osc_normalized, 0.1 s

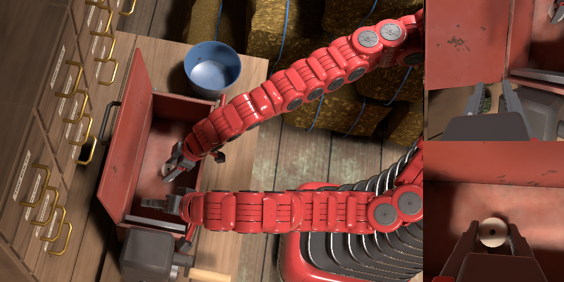R 732 165 74, 42 13 -90, 1 -99 -14, 42. L 736 359 329, 64 -20 -74, -77 -17 -62, 25. Camera 634 821 1666, 0 -44 -90, -98 -17 9

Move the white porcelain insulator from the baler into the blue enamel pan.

[0.000, -0.005, 0.003, -0.004, -0.002, 0.001, 0.90, 0.000, -0.001, 0.000, 0.000, 0.000, 0.000, 0.38]
